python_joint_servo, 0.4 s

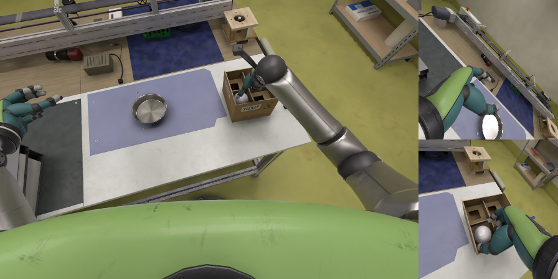R joints 29 28 -39 105 19 -87 81, 549 -140 161, 1 35 -94, 83 -52 -19, 41, tips 15 9 125, 15 85 126, 6 44 74, -10 40 66, -21 39 60. L joints -20 15 39 134 39 -57 76, 427 424 313, 80 -48 -36, -45 -88 17, 61, tips 15 -9 124, 24 -85 125, 6 -85 125, -10 -40 66, -21 -39 60. Camera 108 -2 726, 39 -1 -92, -3 -100 0
right.servo_j([0.503, 0.492, -0.687, 1.836, 0.330, -1.512, 1.410])
right.gripper.move(0.041)
right.move_thumb(0.015, 0.009, 0.125)
right.move_index(0.015, 0.085, 0.126)
right.move_middle(0.006, 0.044, 0.074)
right.move_ring(-0.010, 0.040, 0.066)
right.move_little(-0.021, 0.039, 0.060)
left.servo_j([-0.350, 0.270, 0.684, 2.339, 0.683, -0.999, 1.333])
left.gripper.move(0.061)
left.move_thumb(0.015, -0.009, 0.124)
left.move_index(0.024, -0.085, 0.125)
left.move_middle(0.006, -0.085, 0.125)
left.move_ring(-0.010, -0.040, 0.066)
left.move_little(-0.021, -0.039, 0.060)

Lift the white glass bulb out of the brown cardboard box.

right.servo_j([0.461, 0.488, -0.722, 1.763, 0.286, -1.403, 1.429])
right.move_thumb(0.015, 0.008, 0.125)
left.move_thumb(0.015, -0.008, 0.124)
left.move_little(-0.021, -0.040, 0.059)
